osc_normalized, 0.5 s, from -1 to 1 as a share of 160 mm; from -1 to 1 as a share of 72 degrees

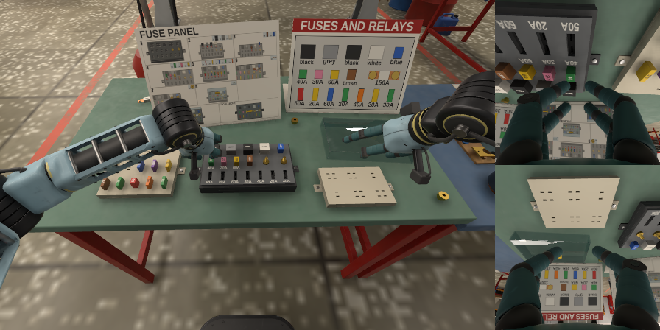R 474 -296 169, 50 1 -87, -2 100 0, 41, tips 18 -29 131, 19 29 131, -19 66 131, -19 -66 131. L 542 116 85, 50 -3 -86, -2 100 -5, 20, tips 19 18 131, 19 -18 131, -19 -18 131, -19 18 131. Base. Head 0 52. Camera 129 -2 540, 62 0 -78, 0 -100 0

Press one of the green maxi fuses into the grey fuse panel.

[-0.002, 0.003, 0.002, 0.000, 0.000, 0.000, 0.26, 0.000, 0.000, 0.000, 0.000, 0.000, 0.000, 0.000, 0.000, 0.000, 0.000, 0.000, 0.000, -0.272, 0.530, -0.029, 0.030, 0.002, -0.005, 0.65, 0.000, 0.000, 0.000, 0.000, 0.000, 0.000, 0.000, 0.000, 0.000, 0.000, 0.000, 0.000, 0.000, 0.000, 0.000, 0.000, 0.000]
